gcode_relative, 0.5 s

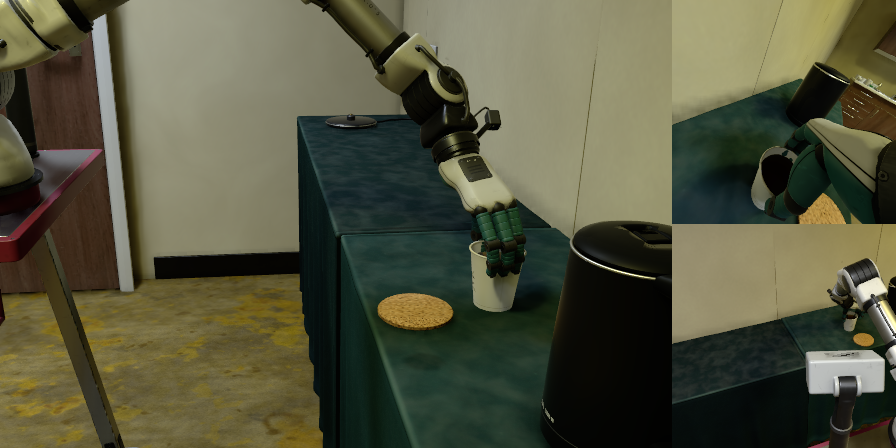R 988 -281 71, 15 -2 -99, 17 -98 5, 62, tips 15 8 125, 21 86 126, 4 85 125, -12 85 122. Camera 679 -1091 405, 11 94 -33, 99 -11 0

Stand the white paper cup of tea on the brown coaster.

G91 G1 X0.0 Y0.0 Z0.0 A0.0 B0.0 C0.0 S45.2
M100 (thumb) 0.1 0.8 -0.1
M100 (index) 0.2 2.0 0.0
M100 (middle) 0.0 5.6 0.1
M100 (ring) 0.0 2.1 0.0
